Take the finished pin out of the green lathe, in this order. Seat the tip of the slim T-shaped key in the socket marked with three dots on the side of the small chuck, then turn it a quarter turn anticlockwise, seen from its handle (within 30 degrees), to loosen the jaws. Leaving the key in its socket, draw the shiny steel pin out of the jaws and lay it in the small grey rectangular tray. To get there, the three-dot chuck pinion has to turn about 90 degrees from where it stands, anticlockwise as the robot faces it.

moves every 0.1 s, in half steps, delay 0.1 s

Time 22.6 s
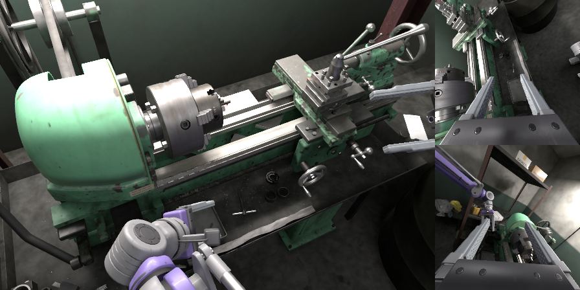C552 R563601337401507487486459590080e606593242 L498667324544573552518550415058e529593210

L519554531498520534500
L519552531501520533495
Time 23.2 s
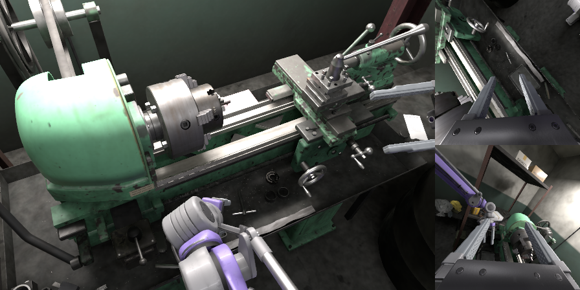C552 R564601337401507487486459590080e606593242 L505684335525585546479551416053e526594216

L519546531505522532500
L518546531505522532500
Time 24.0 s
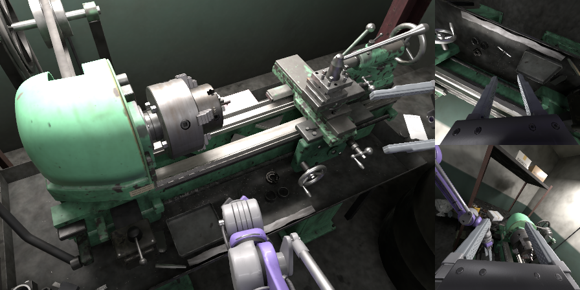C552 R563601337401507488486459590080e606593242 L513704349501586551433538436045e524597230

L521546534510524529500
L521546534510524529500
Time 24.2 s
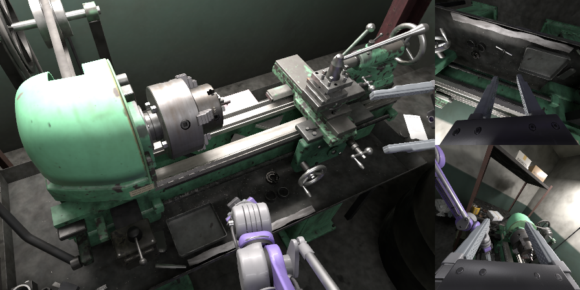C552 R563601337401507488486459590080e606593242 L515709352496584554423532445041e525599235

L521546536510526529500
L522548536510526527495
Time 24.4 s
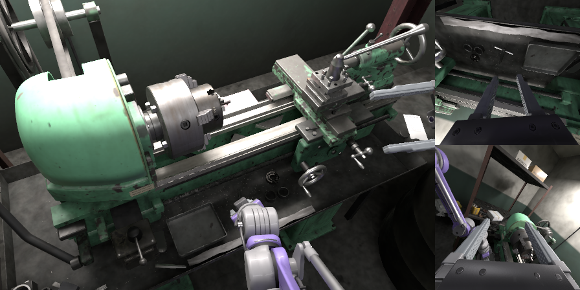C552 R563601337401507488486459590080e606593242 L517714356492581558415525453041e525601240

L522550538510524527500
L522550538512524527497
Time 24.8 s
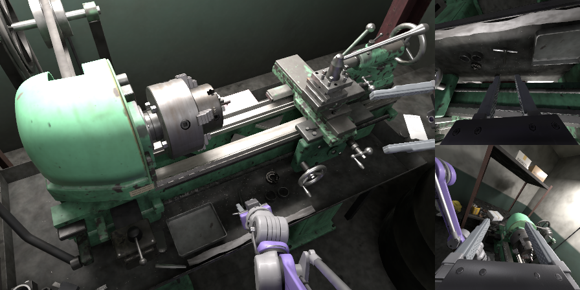C552 R563601337401507488486459590080e606593242 L522725364488573567405510472033e527609253

L511556533510518519500
L504556528504510509500
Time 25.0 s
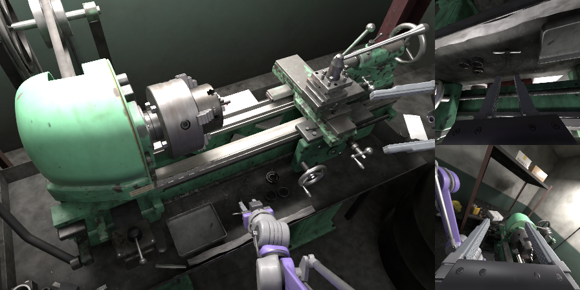C552 R563601337401507488486459590080e606593242 L524731368488569571402502481030e528614259

L498542518
L498518508
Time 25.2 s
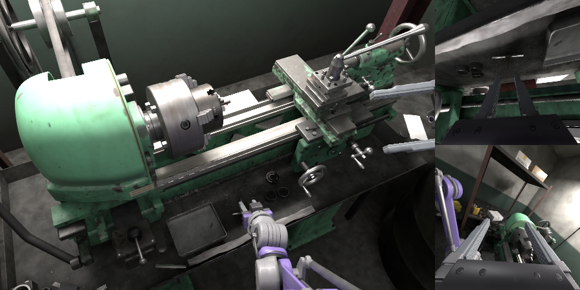C552 R564601337401507488486459590080e606593242 L524737371488568572401500484030e528619265

hold
hold
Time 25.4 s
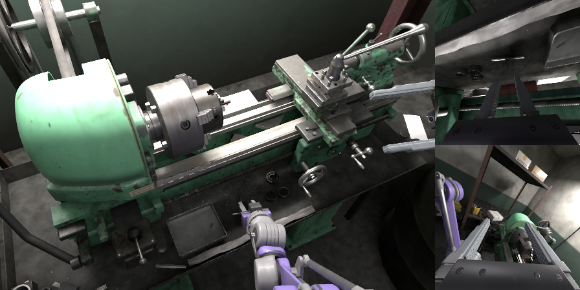C552 R563601337401507487486459590080e606593242 L524738371488568572401500484030e528622267

L500502502500500500497
L496514507
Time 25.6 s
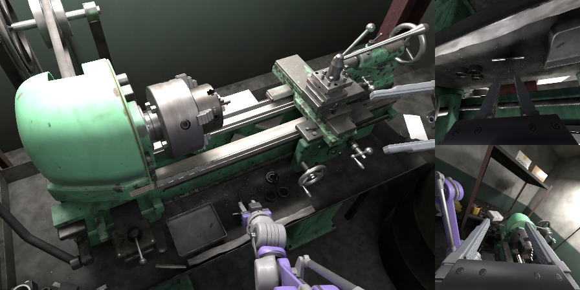C552 R564601337401507487486459590080e606593242 L524738371488568572401500484030e528621267

L495528513
L494536517
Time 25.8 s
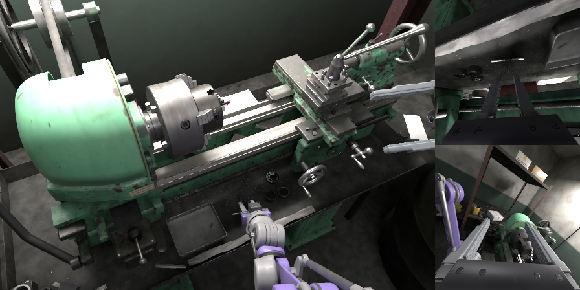C552 R563601337401507487486459590080e606593242 L523740372488568572401500484027e528622268

L492540519500498500497
L492536515
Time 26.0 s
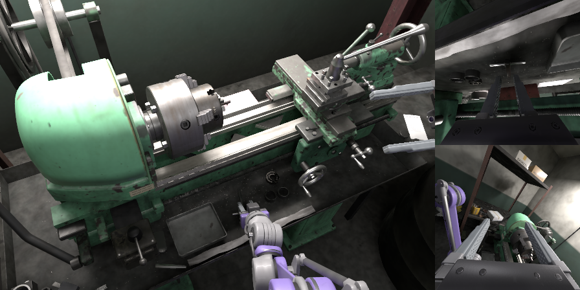C552 R563601337401507487486459590080e606593242 L523744374488568572401500483024e528626270

L496530509
L499522506
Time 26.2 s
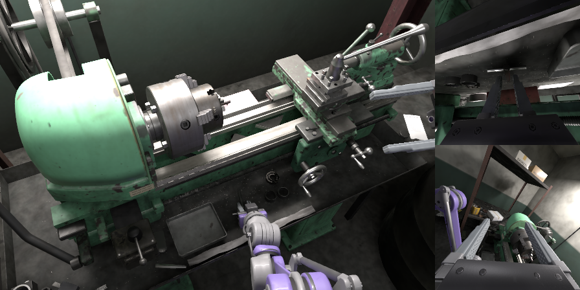C552 R563601337401507487486459590080e606593242 L522748376487568572401500483024e528630273

L499514504
L500508502
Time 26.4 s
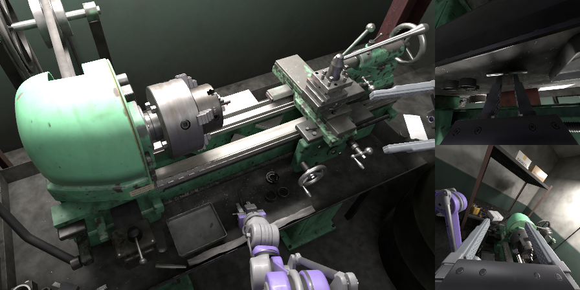C552 R563601337401507487486459590080e606593242 L522750376487568572401500483024e527632274

hold
hold
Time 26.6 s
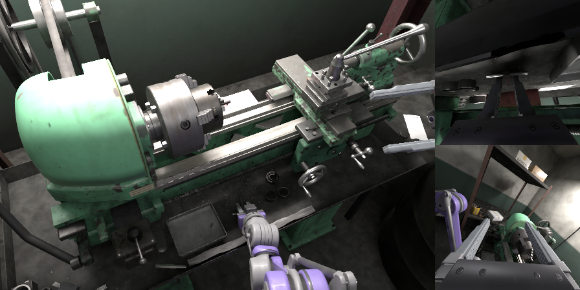C552 R564601337401507487486459590080e606593242 L522751377487568572401500483024e527633275

L500500500500500500476
hold
hold
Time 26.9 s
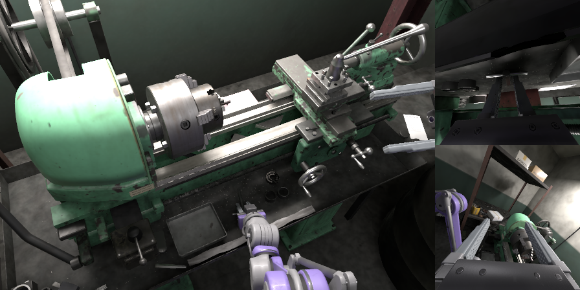C552 R564601337401507487486459590080e606593242 L522751377487568572401500483020e527633275

hold
hold
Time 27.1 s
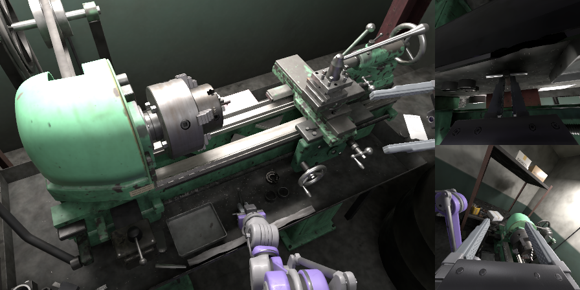C552 R563601337401507487486459590080e606593242 L522751377487568572402500483011e527633275

hold
L504478493
L506454485498500500500
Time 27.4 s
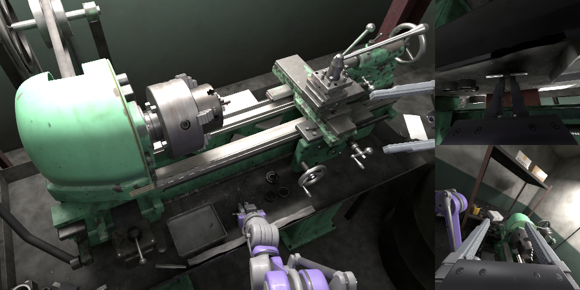C552 R563601337401507487486459590080e606593242 L522750376487568572402500483011e527633275

L509434471498498500500
L510420457498496500500
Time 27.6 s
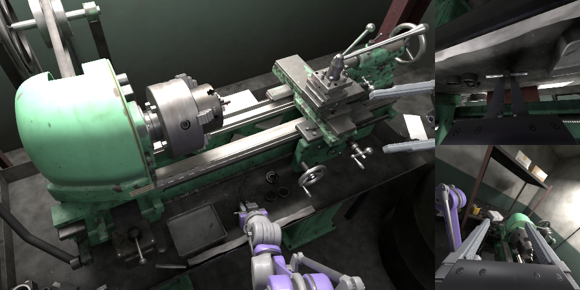C552 R563601337401507487486459590080e606593242 L523744374487569571402500483011e528628272

L511412451496494499500
L511410453496494499500
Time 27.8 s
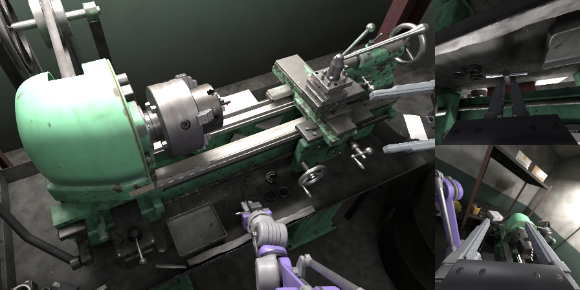C552 R563601337401507487486459590080e606593242 L524735369486570570402500481011e528621266

L504408464496492499500
L497404477494492499500
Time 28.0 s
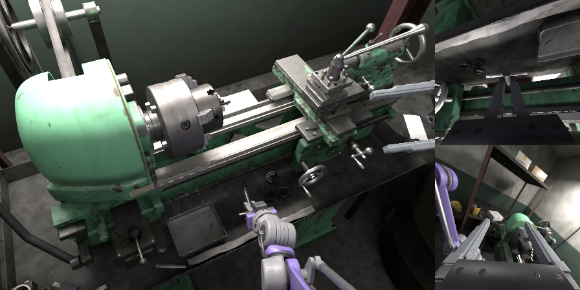C552 R563601337401507487486459590080e606593242 L525725364485571569402500478011e529612257

L490400491494490499500
L485400503494488499500
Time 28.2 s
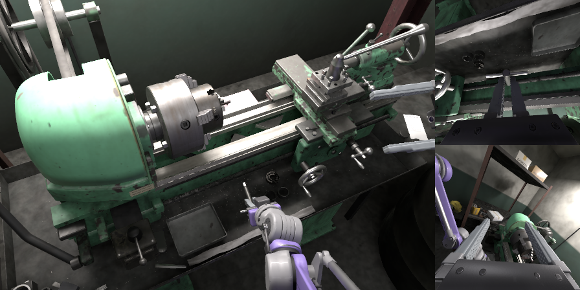C552 R563601337401507487486459590080e606593242 L524715362483573566403500475011e529606249

L479402512496488501500
L476404517496486501500
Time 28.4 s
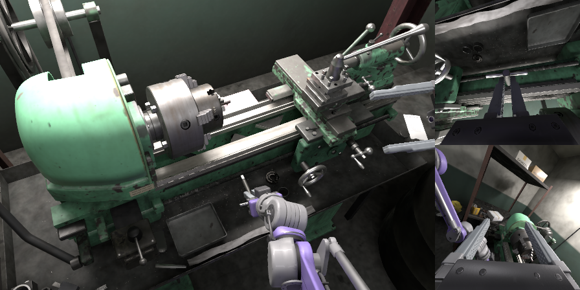C552 R563601337401507487486459590080e606593242 L522704363480575563404500471011e529602241

L474404523494484501500
L473406527494482501500
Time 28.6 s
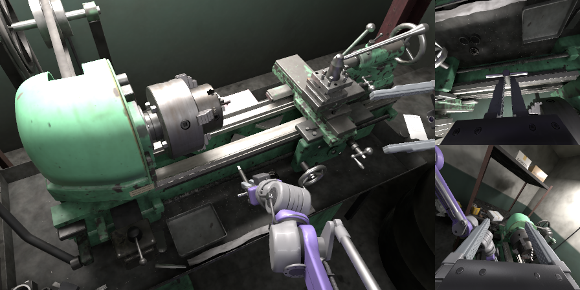C552 R563601337401507487486459590080e606593242 L520694365477576561406499465011e528600237

L471406526496482501500
L471406526497482503500
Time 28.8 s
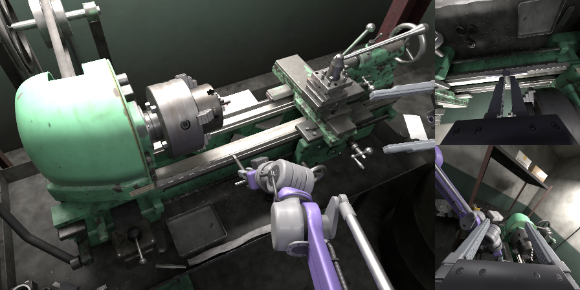C552 R563601337401507487486459590080e606593242 L517683368473578557409498459011e528599236

L472406524497480503500
L477404521497480503500
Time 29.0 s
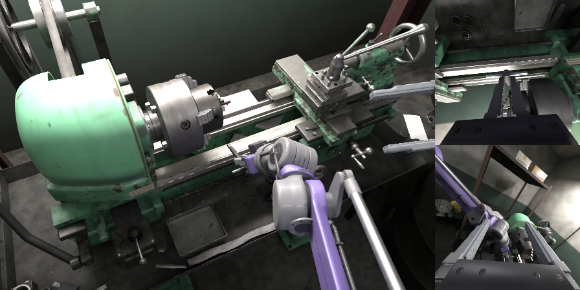C552 R563601337401507487486459590080e606593242 L514673371468578554412496453011e528599236

L486406509497480503500
L492416500499482504500
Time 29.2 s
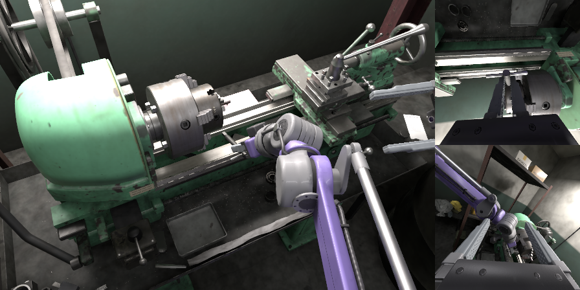C552 R563601337401507487486459590080e606593242 L511663372464579550416495447011e529600238

L492452508
L489488522501496502500
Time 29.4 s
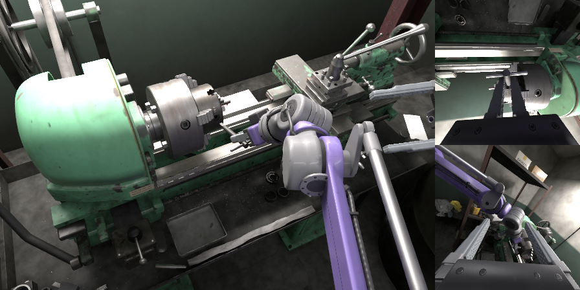C552 R564601337401507487486459590080e606593242 L511654372460579547419494442011e529601239

L489504520
L496504509500500500500
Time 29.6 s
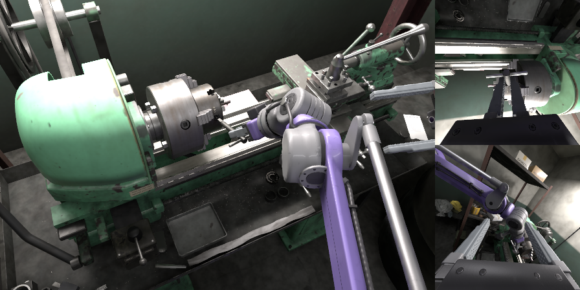C552 R563601337401507487486459590080e606593242 L509654375459578547420493441011e529602241

hold
hold
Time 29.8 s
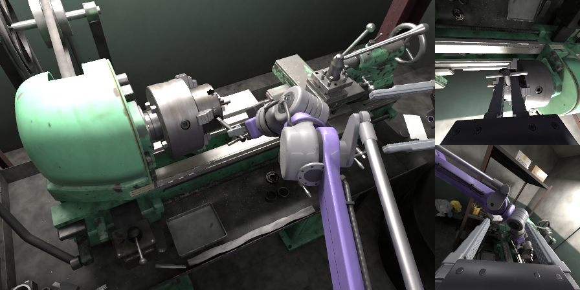C552 R563601337401507487486459590080e606593242 L509655376459578547420493441011e529602242

hold
hold
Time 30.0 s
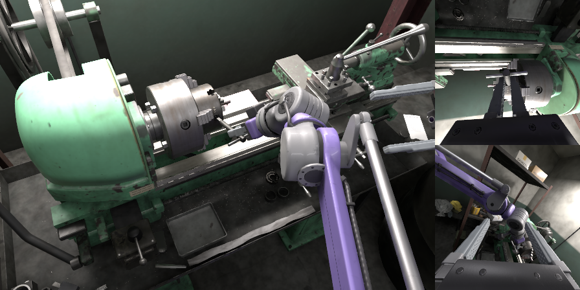C552 R564601337401507487486459590080e606593242 L509655375459578547420493441011e529602242

hold
hold
hold
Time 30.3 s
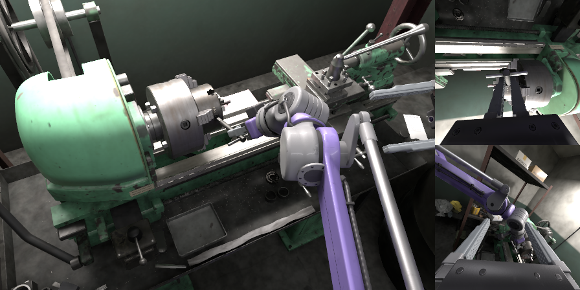C552 R563601337401507487486459590080e606593242 L509655376459578547420493441011e529602242

L496504507
L492508517502500499500
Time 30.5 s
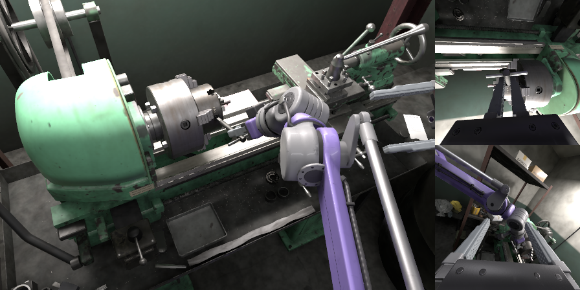C552 R563601337401507487486459590080e606593242 L509655376459578547420493441011e529602242

L494506517
L496502509
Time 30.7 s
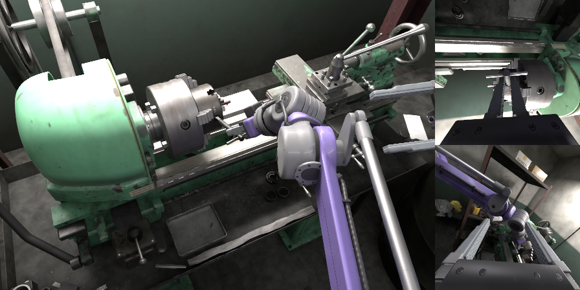C552 R563601337401507487486459590080e606593242 L508656378460578548420494441011e529603244

L500502502
L502504500
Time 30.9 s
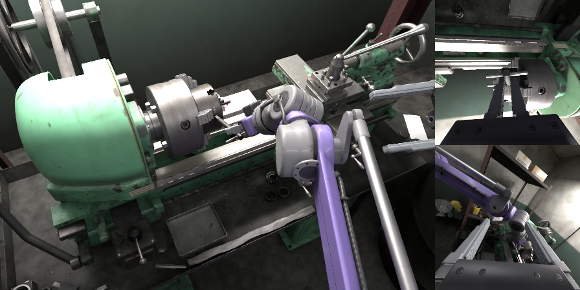C552 R563601337401507487486459590080e606593242 L508656378460578548420495441011e529604245

L504504501
L503502503498500500500
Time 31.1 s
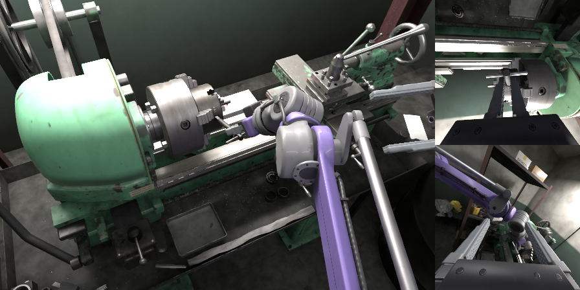C552 R563601337401507487486459590080e606593242 L508656378460578548420495441011e529604245

L500498502493506494500
L494494501490512489500
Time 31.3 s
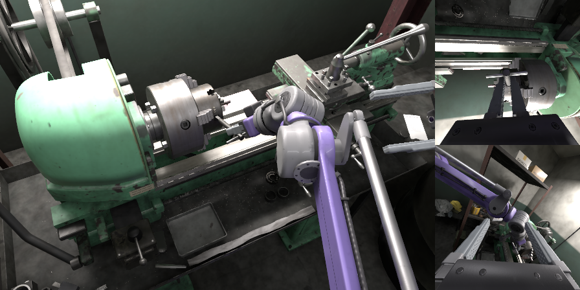C552 R563601337401507487486459590080e606593242 L508656379460578547419494441011e529604245

L487492501487518485500
L487490503485518484500
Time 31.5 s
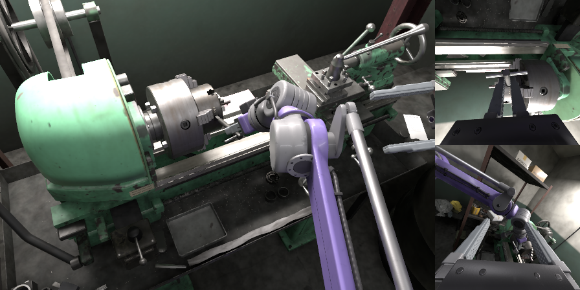C552 R563601337401507487486459590080e606593242 L507656379466582546416496446011e528604246

L485490505485518486500
L485492505489516487500
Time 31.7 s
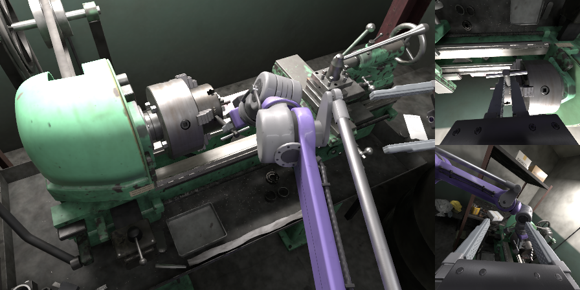C552 R563601337401507488486459590080e606593242 L506655379475587543412498452011e527606248

L489494504494510492500
hold
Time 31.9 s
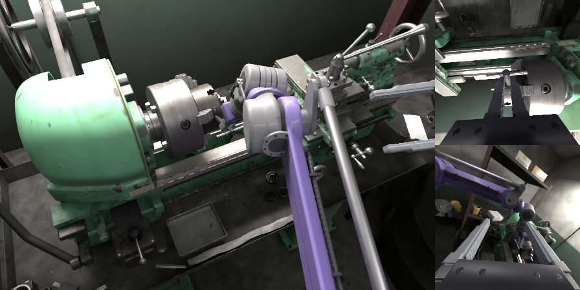C552 R563601337401507488486459590080e606593242 L504654380481589540410500457011e525608251

hold
hold
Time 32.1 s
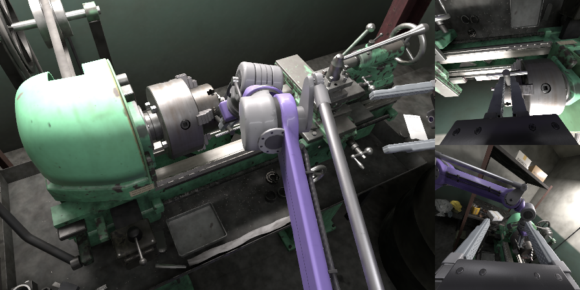C552 R563601337401507487486459590080e606593242 L504654380482590540409500458011e525609252

L497500503
L496502507
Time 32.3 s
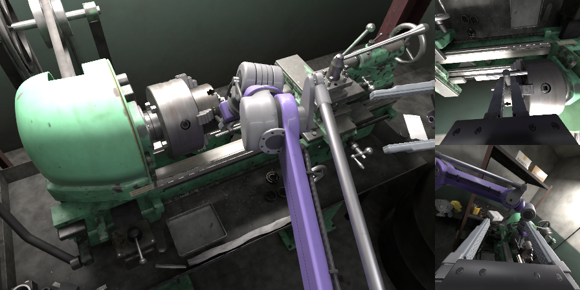C552 R563601337401507487486459590080e606593242 L504654380481590540409500458011e525609252

L496502507
L497500503500500500513
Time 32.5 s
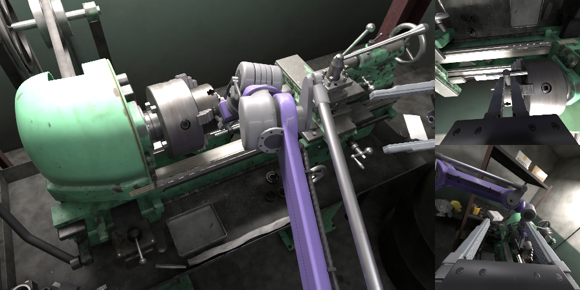C552 R563601337401507487486459590080e606593242 L504654381481590540409500458011e525609253

hold
hold
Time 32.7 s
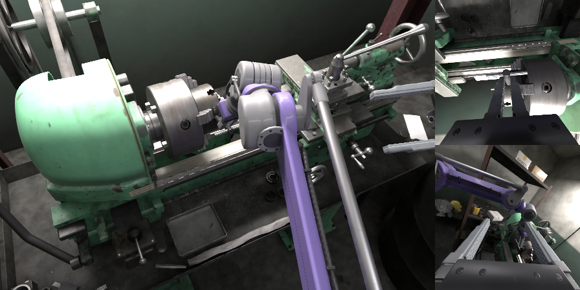C552 R564601337401507487486459590080e606593242 L504654381482590540409500458011e525610254

hold
L500500500
hold
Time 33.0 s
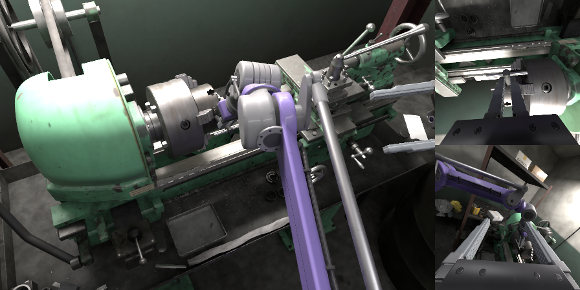C552 R564601337401507487486459590080e606593242 L504654381482590540409500458011e524610254

hold
hold
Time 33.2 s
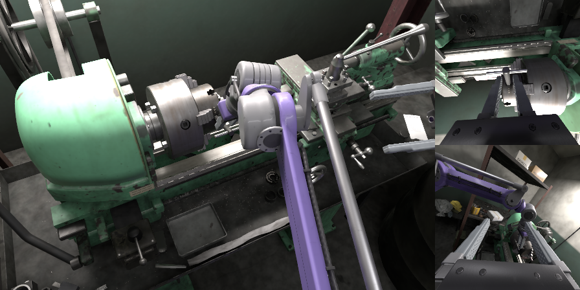C552 R563601337401507487486459590080e606593242 L503654381482590540409500458024e525610254

R500502502500500500497 L500498500500502502508
R490514516503502497500 L503482497500506508500
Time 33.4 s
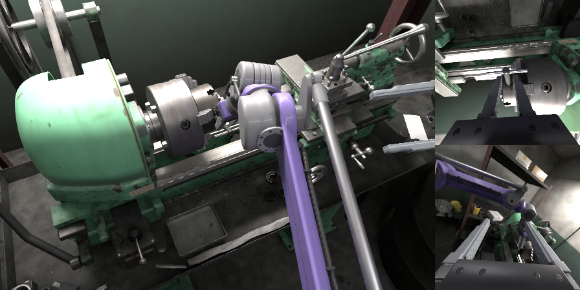C552 R563601337401507487486459590080e606593242 L503654381481590540409500458024e525610253

R478528534503506495493 L505466489502512517506
R467540552506508491500 L508466483505518524500
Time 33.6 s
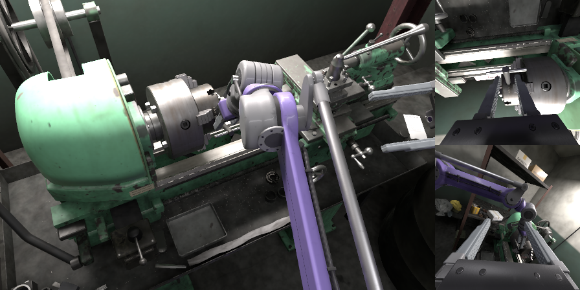C552 R563602338401508488486458590077e606593243 L504653380480589540409498460032e525609253

R463550561509510488495 L510474482506522528500
R460554567511510486500 L511484480505524530500
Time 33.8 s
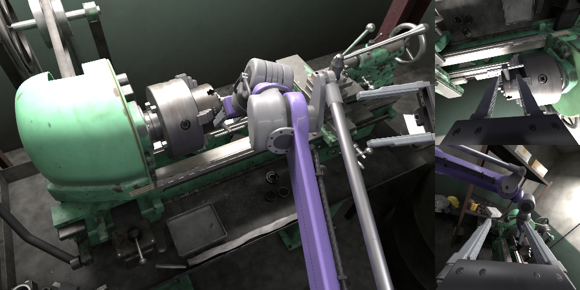C552 R559607343401511491487457589073e607593246 L504649379475587543407491465038e526607249

R460554567514510485496 L509492479503524530505
R458554568516512483500 L509496479503524530500
